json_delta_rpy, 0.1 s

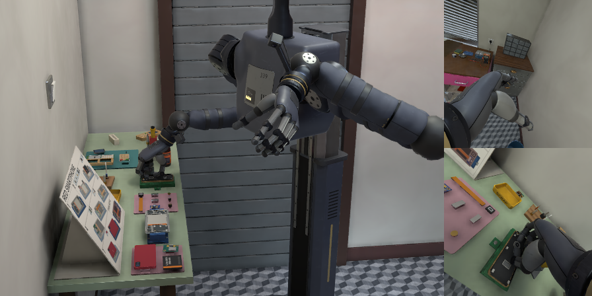R 261 -425 21, 2 -1 -100, 96 -29 2, 6, tips 17 31 107, 18 61 107, 6 43 69, -10 41 61, -21 40 55. L 444 410 465, 81 -19 -56, -25 -97 -2, 96, tips 15 12 123, 21 -106 124, 4 -106 125, -13 -107 122, -28 -104 102. Base. Camera 1118 1365 872, -51 -79 -35, -84 54 0

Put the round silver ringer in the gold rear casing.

{"right": {"grip": 0.08}}
